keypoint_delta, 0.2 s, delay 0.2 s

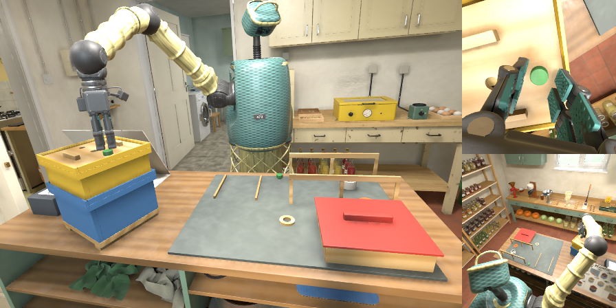R -383 191 718, -4 100 -1, 42 1 -91, 40. Base. Camera 497, -2 34 94, 100 7 0

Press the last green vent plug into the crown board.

R565482532499501500501501501 B500500500
